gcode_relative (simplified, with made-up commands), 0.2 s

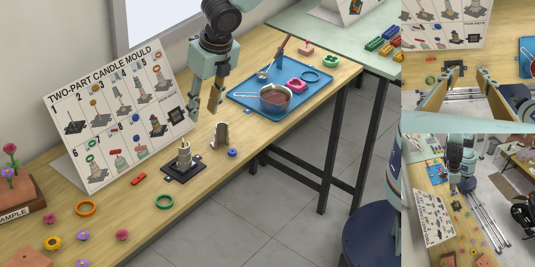R 770 173 183, 14 -10 -99, -75 -66 -3, 56. Camera 658 1598 1253, 6 -77 -63, -100 -9 0

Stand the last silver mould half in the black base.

G91 G1 X-24.3 Y-32.3 Z-9.2 A2.8 B2.8 C-4.6 S56.3
